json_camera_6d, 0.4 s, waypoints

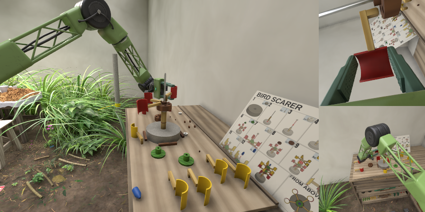R 68 -70 831, 59 27 -76, -2 95 31, 57. Base. Camera 413, 3 -95 -32
{"arm": {"position": [0.068, -0.070, 0.831], "rotation": [-0.804, 0.170, -0.570, -0.022, 0.949, 0.315], "gripper": 0.057}, "base": [0.000, 0.000, 0.000]}

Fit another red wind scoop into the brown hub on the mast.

{"arm": {"position": [0.068, -0.050, 0.836], "rotation": [-0.804, 0.174, -0.568, -0.026, 0.945, 0.326], "gripper": 0.047}, "base": [0.000, 0.000, 0.000]}
